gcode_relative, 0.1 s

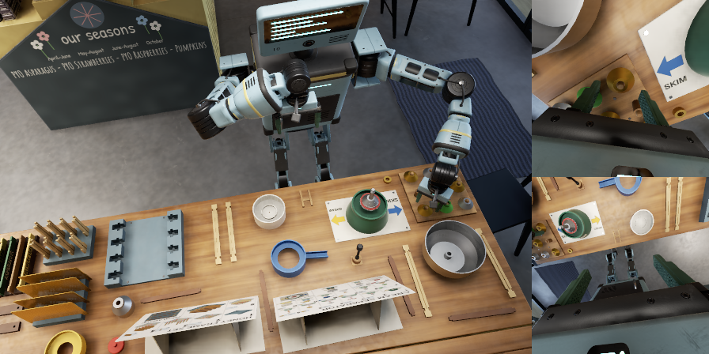R 357 -78 494, 0 0 -100, 0 -100 0, 110. L 490 400 67, 0 0 -100, -70 -71 0, 68. Base. Camera 1189 -226 1469, -56 2 -83, 15 98 -8

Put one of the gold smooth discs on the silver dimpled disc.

T2 G91 G1 X0.0 Y-1.0 Z-8.4
